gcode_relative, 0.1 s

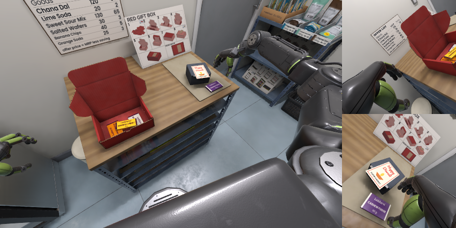R 591 -493 975, 1 1 -100, 98 21 1, 73, tips 15 3 124, 21 91 125, 4 91 125, -13 91 121, -27 91 108. L 381 344 1017, 41 -10 -91, -88 23 -42, 57, tips 15 -11 125, 23 -83 126, 6 -83 125, -10 -40 66, -21 -39 59. Base. Head -20 54. Camera 90 -25 1434, 55 -20 -81, -34 -94 0

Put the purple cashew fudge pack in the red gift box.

T1 G91 G1 X0.1 Y-0.7 Z-5.0 A0.0 B0.0 C0.0 S72.6
T2 G91 G1 X0.3 Y0.0 Z-0.1 A0.0 B0.0 C0.0 S56.6
